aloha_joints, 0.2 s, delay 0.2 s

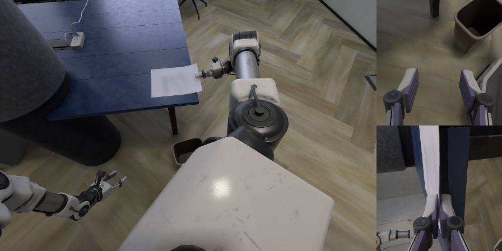R joints 79 61 50 75 -94 -60, 455 -627 768, 69 68 -26, -18 -18 -97, 1. L joints 89 -10 98 121 -48 -12, 453 37 621, 14 -67 -73, -98 -21 0, 50. Torso joints 620. Camera 94 -56 1414, 29 -38 -88, -80 -60 0
[1.551, -0.176, 1.718, 2.109, -0.833, -0.215, 0.52, 1.374, 1.069, 0.880, 1.302, -1.636, -1.050, 0.01, 0.620]

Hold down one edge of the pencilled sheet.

[1.552, -0.176, 1.719, 2.110, -0.833, -0.216, 0.52, 1.918, 1.240, 1.223, 0.876, -1.184, -0.973, 0.00, 0.620]
